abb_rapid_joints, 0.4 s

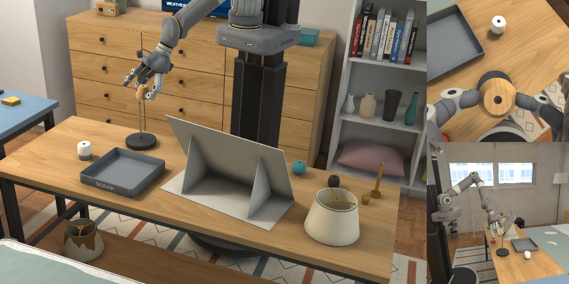R joints -45 56 -61 129 103 37 4, 564 -117 215, 44 -21 -87, -38 -93 4, 46, tips 0 -37 162, 30 99 175, 0 33 160, -30 96 176. Torso joints 831. Base. Camera 1821 1106 940, -72 -51 -47, -59 81 3
MoveAbsJ [-44.9,55.5,-60.9,128.6,102.6,36.9,4.1], vmax, fine, tool0;
g_MoveTo 46.3;
Set_thumb [0.0,-36.8,161.5];
Set_index [30.3,99.3,175.0];
Set_middle [0.0,32.8,160.4];
Set_ring [-30.3,95.8,175.8];
Set_torso [830.5];
Set_base [0.0,0.0,0.0];

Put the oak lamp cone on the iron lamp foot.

MoveAbsJ [-42.7,57.2,-60.0,126.2,102.7,37.7,3.8], vmax, fine, tool0;
g_MoveTo 31.3;
Set_thumb [0.0,-24.9,156.8];
Set_index [30.3,99.1,175.1];
Set_middle [0.0,15.8,154.4];
Set_ring [-30.3,95.5,175.9];
Set_base [0.1,0.0,0.0];
